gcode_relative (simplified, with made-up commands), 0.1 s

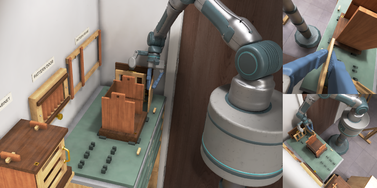R 551 -81 153, -24 43 -87, 87 50 1, 7. Base. Camera -259 1067 967, 51 -68 -52, -78 -62 5

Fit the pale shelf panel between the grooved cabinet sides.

G91 G1 X-6.5 Y1.3 Z11.2 A0.4 B-1.1 C-0.1 S0.0
